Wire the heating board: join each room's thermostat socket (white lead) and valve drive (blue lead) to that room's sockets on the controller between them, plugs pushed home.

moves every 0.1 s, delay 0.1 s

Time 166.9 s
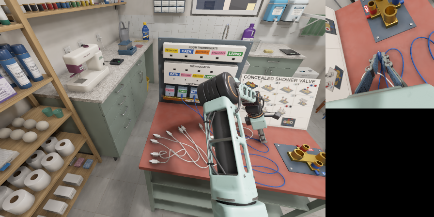C540 R639653371550585486473500404013e541553334

hold
hold
R500487501
R496470501
R480465505500498500500e480480489
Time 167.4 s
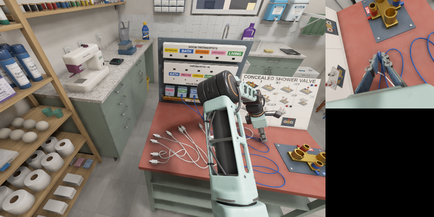C540 R638647370550585486473500404013e539549331

R462470512501495500500e469481487
R452474516502491501500
R451475516503488502500
R451475517504484503500
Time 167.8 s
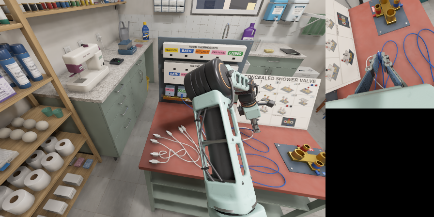C540 R619634377551586496486504401013e526538323

R452476518504482503500
R453476518504481503500
R453476518505480503500
R453476520506479503500
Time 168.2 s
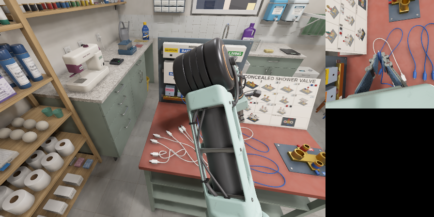C540 R595622386544587520519512403013e520524308

R454476520505478503500
R454477520505477504500
R454477520506477504500
R455477520506477504500
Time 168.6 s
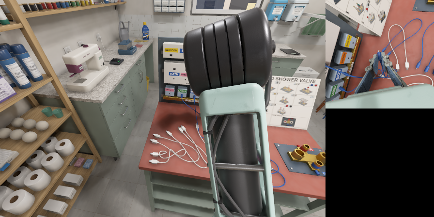C540 R577613394532587538547520414013e523514294

R455477521506477504500
R454478523506477504500
R453479525506477504500
R453481527506477504500
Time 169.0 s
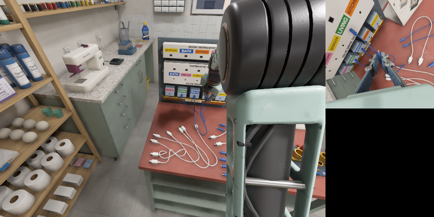C540 R557603404512584553572530437013e530509288

R453483529506477504500
R453486530506479503500
R452488532506480503500
R453491534505482503500
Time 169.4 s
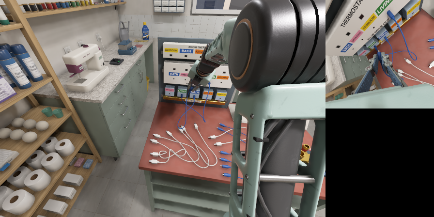C540 R536596417490579560586537466013e534511292

R457495535504484503500
R462499534504487503500
R471503530503491502500
R485511524502495501500
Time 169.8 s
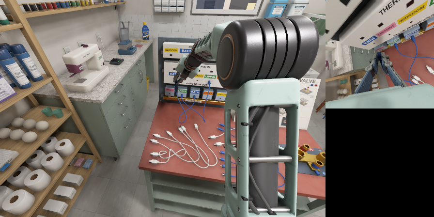C540 R518595432475576560590541486013e535518304

R497517518
R502512510
R501504503
hold
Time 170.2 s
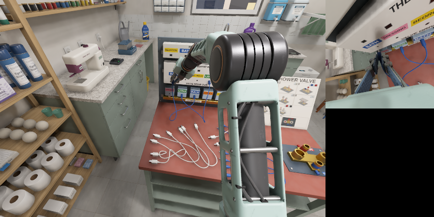C540 R518599436474575561590542487013e535522309

hold
hold
hold
hold
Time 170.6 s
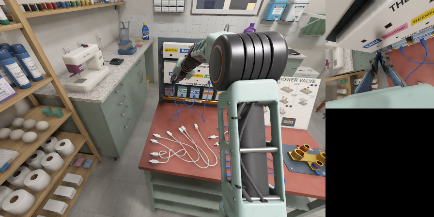C540 R518599436474575561590542486013e535522309

hold
R502500507500499501500
R504499512
R504500513
